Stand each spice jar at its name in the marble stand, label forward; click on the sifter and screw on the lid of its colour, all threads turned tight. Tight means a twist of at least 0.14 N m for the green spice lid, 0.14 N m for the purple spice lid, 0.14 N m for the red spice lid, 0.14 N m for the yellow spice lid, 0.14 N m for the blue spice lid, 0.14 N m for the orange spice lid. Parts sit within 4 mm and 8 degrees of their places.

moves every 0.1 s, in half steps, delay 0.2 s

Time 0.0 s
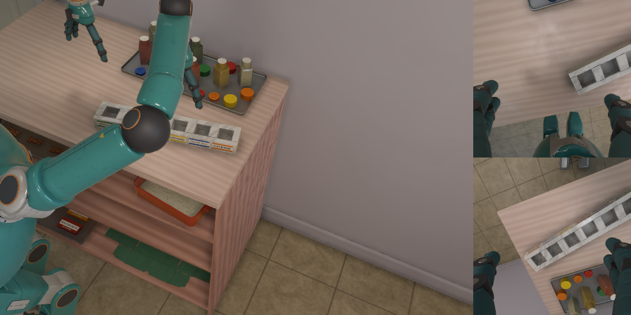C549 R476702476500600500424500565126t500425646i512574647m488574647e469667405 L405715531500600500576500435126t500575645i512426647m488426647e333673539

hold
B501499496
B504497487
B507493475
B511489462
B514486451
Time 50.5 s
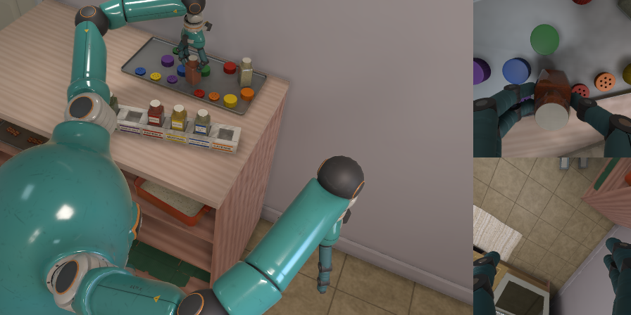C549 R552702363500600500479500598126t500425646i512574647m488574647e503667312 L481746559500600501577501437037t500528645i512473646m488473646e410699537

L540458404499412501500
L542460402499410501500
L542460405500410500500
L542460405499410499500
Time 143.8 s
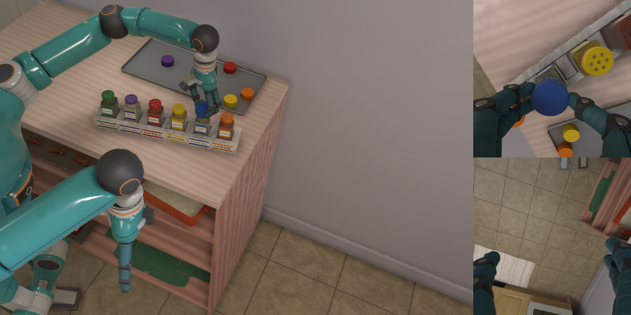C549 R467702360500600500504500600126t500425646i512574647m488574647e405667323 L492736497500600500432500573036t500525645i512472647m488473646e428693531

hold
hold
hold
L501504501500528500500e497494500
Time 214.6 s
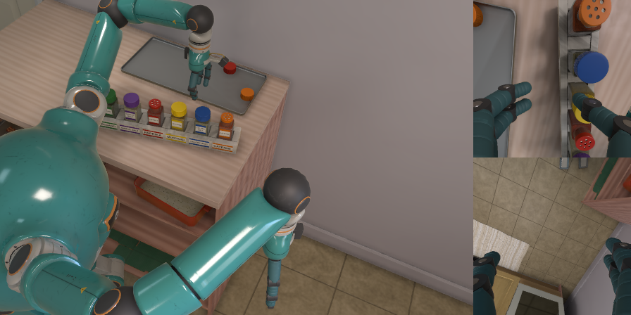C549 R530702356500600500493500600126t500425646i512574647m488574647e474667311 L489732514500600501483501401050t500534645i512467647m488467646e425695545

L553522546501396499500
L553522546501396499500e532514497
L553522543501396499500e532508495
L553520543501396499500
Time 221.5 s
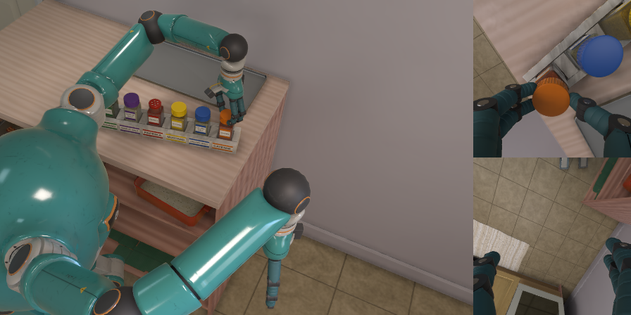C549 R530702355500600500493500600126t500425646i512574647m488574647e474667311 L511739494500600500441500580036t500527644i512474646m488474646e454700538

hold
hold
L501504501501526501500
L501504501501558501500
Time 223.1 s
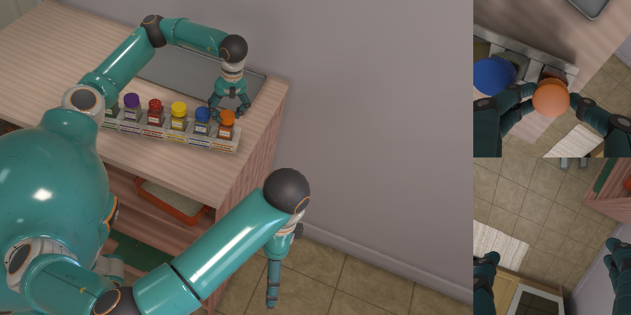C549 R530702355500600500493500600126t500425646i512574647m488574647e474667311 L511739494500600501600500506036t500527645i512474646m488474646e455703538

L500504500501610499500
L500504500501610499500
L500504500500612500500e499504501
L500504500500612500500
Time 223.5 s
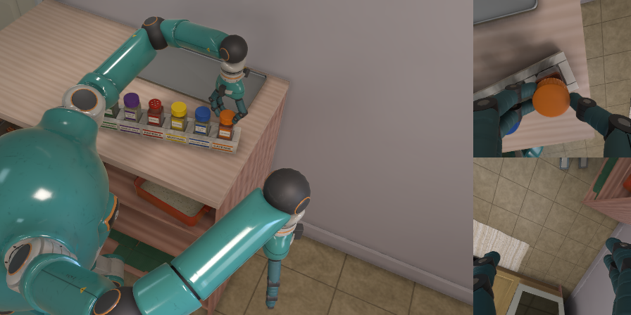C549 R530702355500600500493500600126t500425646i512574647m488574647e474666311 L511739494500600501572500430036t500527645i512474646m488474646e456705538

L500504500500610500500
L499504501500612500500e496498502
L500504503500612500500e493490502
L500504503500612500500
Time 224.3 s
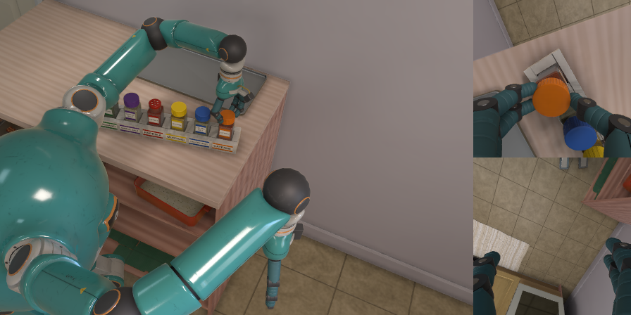C549 R530702355500600500493500600126t500425646i512574647m488574647e474667311 L511739494501600500423501436036t500527645i512475646m488474646e455705538

L501504501500612500500
L501504501501610501500
L501506501501594501500
L501504501500572500500
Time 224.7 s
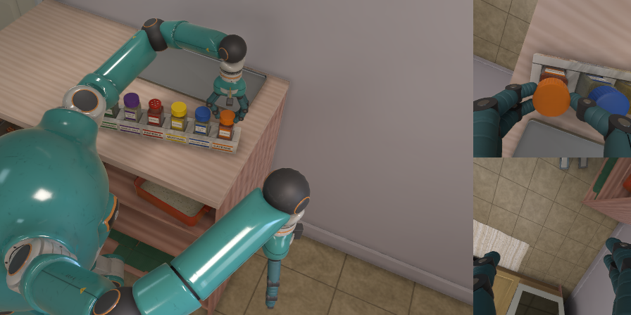C549 R530702355500600500493500600126t500425646i512574647m488574647e474667311 L511739494501600500401501513036t500527645i512475646m488474646e456706538

L501504501500540500500
hold
hold
L500500500500500500500
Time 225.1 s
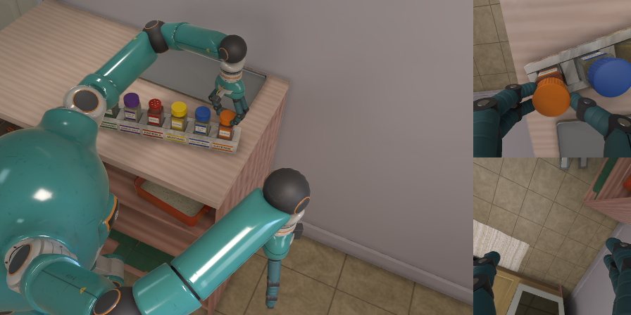C549 R530702355500600500493500600126t500425646i512574647m488574647e474667311 L511739494500600500416500554036t500527645i512475646m488474646e456708538

hold
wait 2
L501504501500506500500t500484496i500514496m500511497
Lt500493499i500506499m500505499
L500504503500480503500t500501500i500499500m500499500
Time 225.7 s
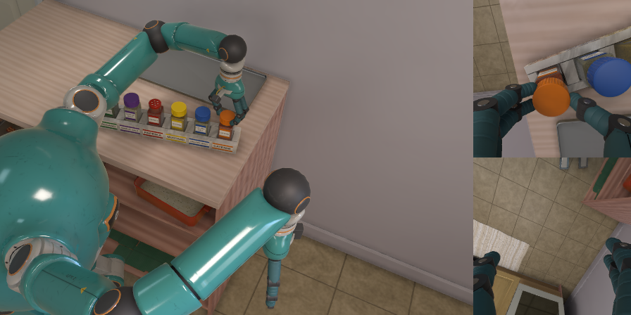C549 R530702355500600500493500600126t500425646i512574647m488574647e474667311 L511739494501600500416500554036t500527645i512475646m488474646e456708538

L501504501500446503500t500502500i500498500m500498500
Re500500500 L501504501501418501500t500503500i500497500m500497500e493482502
L500502500500400500500t500503500i500497500m500497500
L499498499500394500500
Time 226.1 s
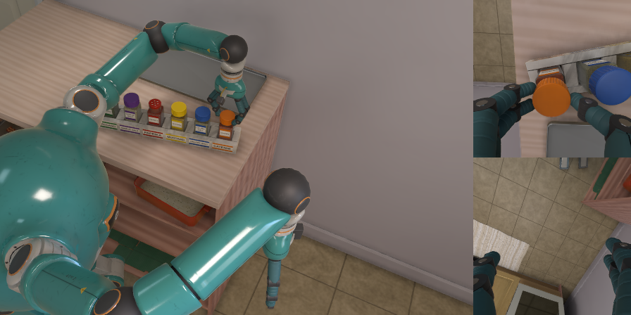C549 R530702356500600500493500600126t500425646i512574647m488574647e474667311 L511740494499600500405499532040t500530645i512472647m488472646e457708538

L499498499500392500500e493488502
L500500500500392500500i500497500m500499500
L500500500500392500500i500498500m500499500
L501500499500392500500
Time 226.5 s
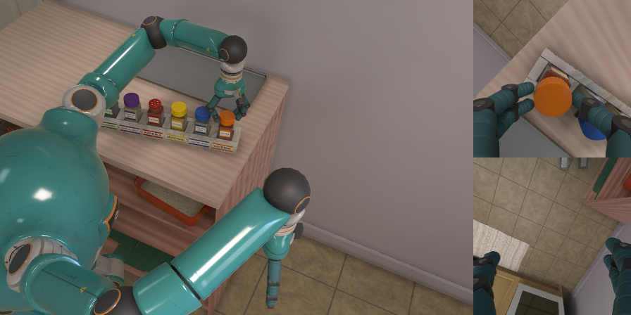C549 R530702356500600500493500600126t500425646i512574647m488574647e474667311 L511740494500600500411500454045t500532645i512470647m488470646e455704538

L501498499501392499500
L501500499500392500500
L501502499500392500500
L500502500500392500500m500499500e499492499
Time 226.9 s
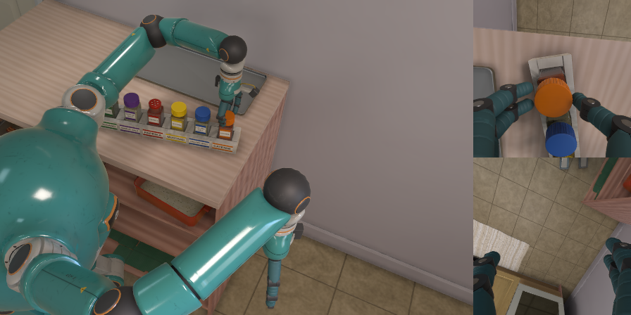C549 R530702356500600500493500600126t500425646i512574647m488574647e474666311 L511740494501600501473501404046t500532645i512468647m488469646e455703538

L500500500500392500500t500501500
L500498500500390500500
L503500500500392500500
L503500500500392500500e500490497
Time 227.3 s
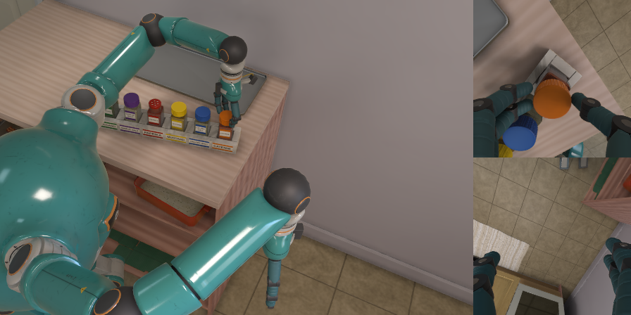C549 R530702355500600500493500600126t500425646i512574647m488574647e474667311 L511740494500600501553501415047t500533645i512468647m488469646e454702538

L501500501500392500500
L500500500500392500500
L500500500500396500500
L501500501500410500500
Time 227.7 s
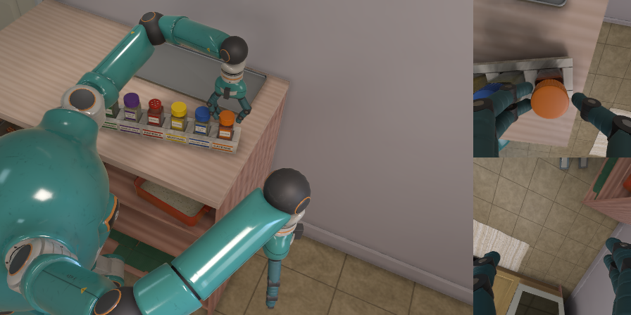C549 R530702355500600500493500600126t500425646i512574647m488574647e474667311 L511740494500600501598500481047t500533645i512468647m488468646e454701538

L500500503500430500500
L499500501500460500500
hold
hold
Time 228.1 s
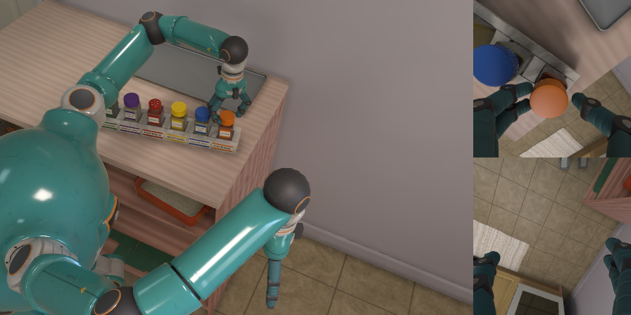C549 R530702356500600500493500600126t500425646i512574647m488574647e474667311 L511740494500600501592500540048t500533645i512468647m488468646e454700537

hold
L500500500500506500500t500496501i500505500m500504501
L500500500500510500500
L500500500500512500500t500495500i500505500m500504500
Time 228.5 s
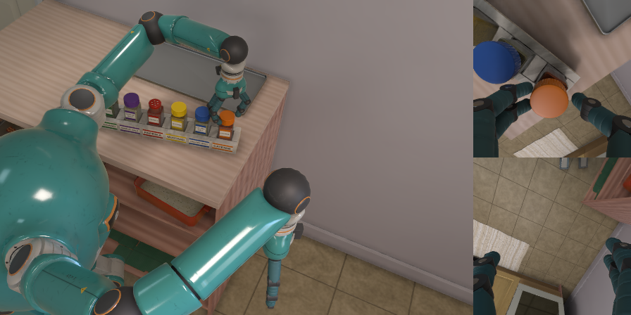C549 R530702356500600500493500600126t500425646i512574647m488574647e474667311 L511740494500600501591499542047t500533645i512468647m488468646e454700538

L501500499500512500500t500494500i500505500m500499500
L501500499500516500500t500497500i500500499
L500500500500524500500t500493498i500506499m500507499
L500502500500538500500t500486495i500512496m500513497e497494500
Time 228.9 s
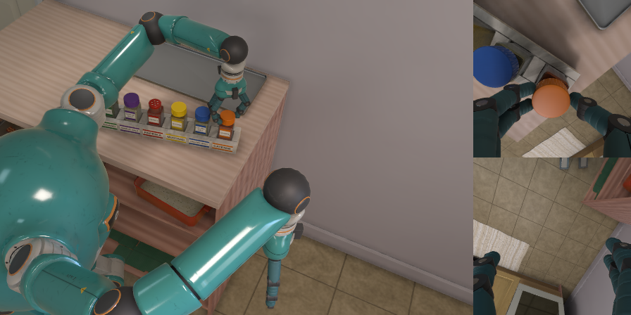C549 R530702356500600500493500600126t500425646i512574647m488574647e474667311 L511740494500600501594500533040t500528646i512472647m488470647e454700537

L501500499500556500500t500481493i500518495m500517496
L501500499500578500500
L500500497500594500500t500481494m500516496
L500500497500602500500
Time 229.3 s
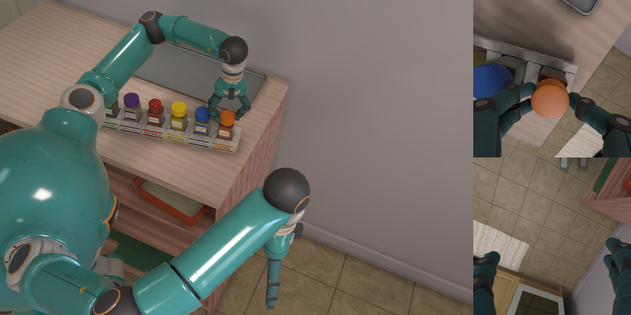C549 R530702356500600500493500600126t500425646i512574647m488574647e474666311 L511740494500600501600500498036t500526645i512473646m488472647e454700537

L498500496500604500500
L498500496500602500500
L499500499500604500500e500502500
L499500499500604500500
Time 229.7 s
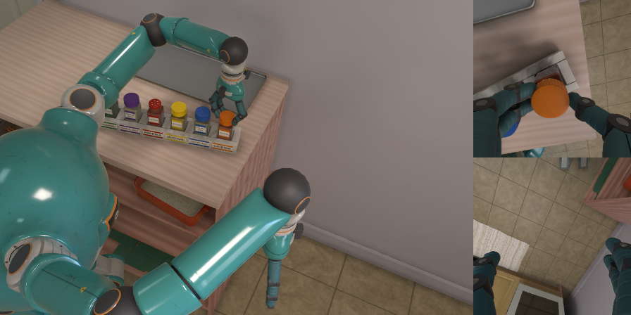C549 R530702356500600500493500600126t500425646i512574647m488574647e474667311 L511740493500600501571501429036t500526645i512473646m488472647e455702537

L496500499499604499500
L496500499499604499500
L497500500500604500500e499502501
L497500500500604500500
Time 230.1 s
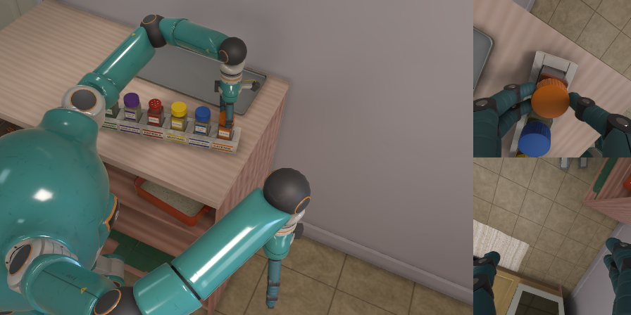C549 R530702356500600500493500600126t500425646i512574647m488574647e474667311 L511740493501600500500500400036t500526645i512473646m488472647e455703538

L497500500500598500500
L499500501500578500500
L499500501500556500500
L499500501500548500500
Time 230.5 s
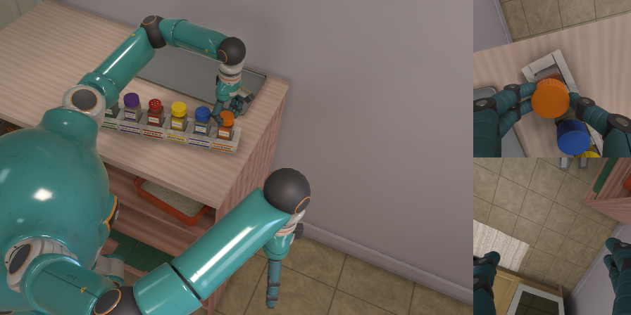C549 R530702356500600500493500600126t500425646i512574647m488574647e474667311 L510740493500600501431501427036t500526645i512473646m488472647e455704538

L499500501500546500500
L499500501500544500500e496496502
L499500501500542500500
L499498501500534500500
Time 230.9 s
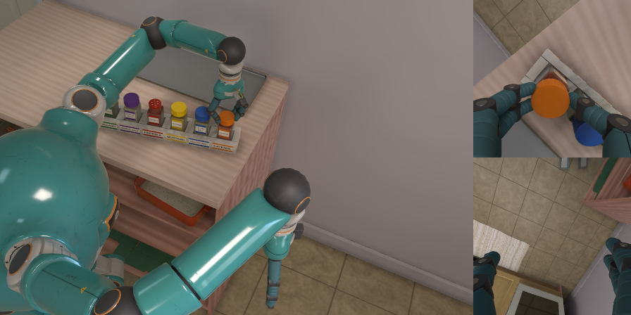C549 R530702355500600500493500600126t500425646i512574647m488574647e474667311 L510740493501600500410501456036t500526645i512473646m488472647e455705538

L499498501500522500500
L499500501500516500500
L500500500500496500500
hold
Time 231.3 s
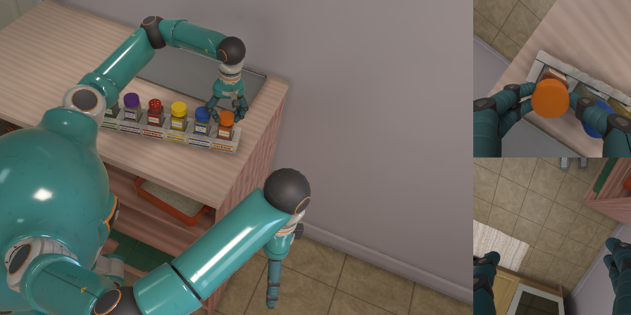C549 R530702355500600500493500600126t500425646i512574647m488574647e474667311 L510740493500600500403501477036t500526645i512473646m488473647e455705538

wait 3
Lt500490497i500509498m500509498
L499498501t500499500i500501500m500501500
Lt500501500i500499500m500499500
L500498500t500502500i500498500m500497500
L500498500t500503500i500497500m500497500
L500494500500498500500t500506500i500495500m500495500
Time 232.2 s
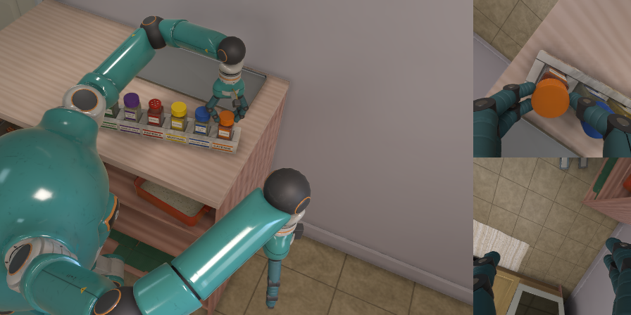C549 R530702355500600500493500600126t500425646i512574647m488574647e474667311 L510740494500600500404501473039t500528646i512472647m488471647e455705538

L499478504500492500500i500495500m500497500
L500462511500480500500i500497500
L503458530500448500500i500499500
L502462548500416500500
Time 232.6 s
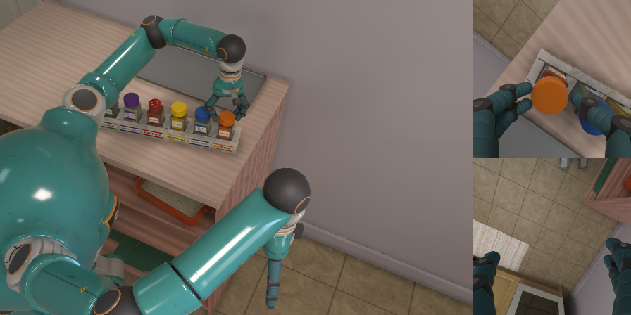C549 R530702356500600500493500600126t500425646i512574647m488574647e474667311 L510738494500600500404500471049t500533646i512467647m488467647e455704538

L501478558500402500500
L502496559500398500500
L502508559500398500500
L502512559500398500500e471492511
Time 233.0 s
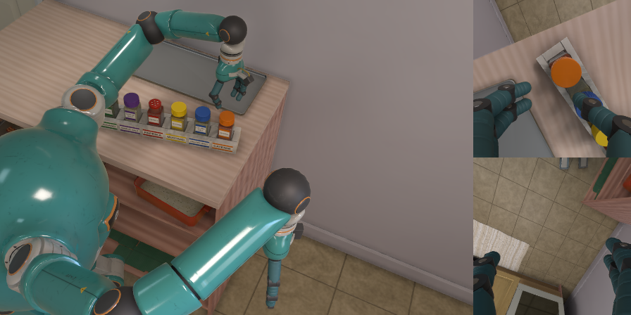C549 R530702356500600500493500600126t500425646i512574647m488574647e474667311 L510730503501600500434501425051t500534646i512466647m488467647e451701539

L501514558500398500500e472490510
L502516557500398500500
L502520559500398500500
L502520559500396500500
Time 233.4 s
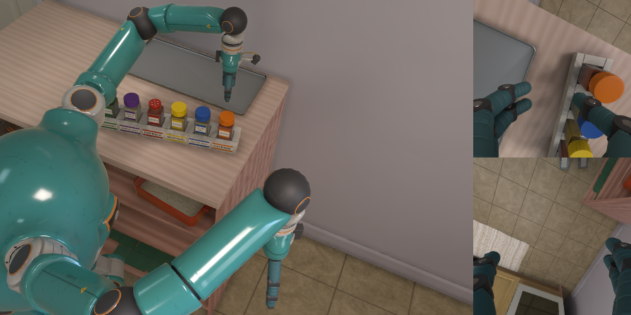C549 R530702356500600500493500600126t500425646i512574647m488574647e474667311 L510733516500600500507500400051t500534646i512466647m488467647e445700542

L502518559500396500500
L502518559500396500500
L502520557501398501500
L502518557501398501500
